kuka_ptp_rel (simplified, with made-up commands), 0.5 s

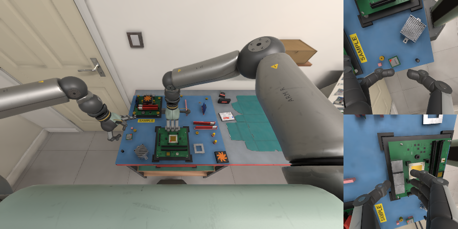R joints 100 3 -123 86 -60 24 -7, 479 -3 87, -20 -1 -98, -98 0 20, 44, tips 0 -32 145, 23 29 147, 0 30 147, -23 30 147. L joints 93 65 -105 123 -71 3 126, 409 267 128, -4 -19 -98, -94 35 -3, 24, tips 0 22 129, 23 -103 129, 0 -20 130, -23 -103 129. Torso joints 773. Base. Head 0 54. Camera 128 2 690, 58 0 -81, 0 -100 0

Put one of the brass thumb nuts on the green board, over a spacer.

R: PTP_REL {A1 0.96, A2 0.32, A3 0.63, A4 0.58, A5 -0.68, A6 0.61, A7 0.11}
R: GRIP(46.0)
R: SET_thumb({thumb_x 0.0, thumb_y -1.9, thumb_z 1.1})
R: SET_index({index_x 0.0, index_y 3.9, index_z 1.1})
R: SET_middle({middle_x 0.0, middle_y 1.5, middle_z 0.1})
R: SET_ring({ring_x 0.0, ring_y 3.2, ring_z 1.1})
L: GRIP(24.3)
